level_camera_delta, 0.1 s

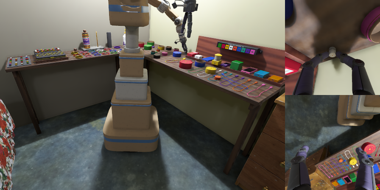R 229 108 876, 0 100 0, 0 0 100, 126, tips 0 -74 146, 0 74 147. L 461 382 1643, 39 92 5, -13 0 99, 17, tips 0 17 146, 0 -17 147. Base. Camera 1142, 1 49 87, 100 -3 0

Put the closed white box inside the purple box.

R500500500500500500500i500500500 L500500500500500500485t500498499i500503499 B500500500
